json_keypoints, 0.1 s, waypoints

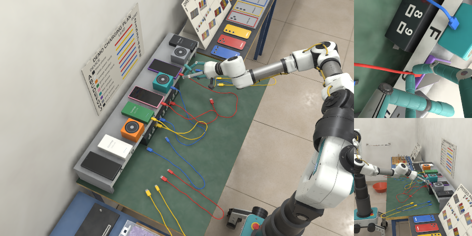R 681 -423 121, 82 1 -58, 58 0 82, 35, tips 0 53 154, 14 -2 197, -1 -4 196. Base. Camera 223 572 1385, 25 -49 -83, -90 -44 -1
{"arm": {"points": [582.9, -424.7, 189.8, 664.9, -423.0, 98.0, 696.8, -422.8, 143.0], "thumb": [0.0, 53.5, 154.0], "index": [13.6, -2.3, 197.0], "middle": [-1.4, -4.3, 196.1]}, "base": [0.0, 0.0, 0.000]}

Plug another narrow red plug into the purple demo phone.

{"arm": {"points": [587.9, -425.8, 189.3, 674.7, -424.8, 104.1, 697.7, -424.7, 136.9], "index": [5.5, 2.8, 196.7], "middle": [1.8, 3.6, 197.0]}, "base": [0.1, 0.3, 0.000]}
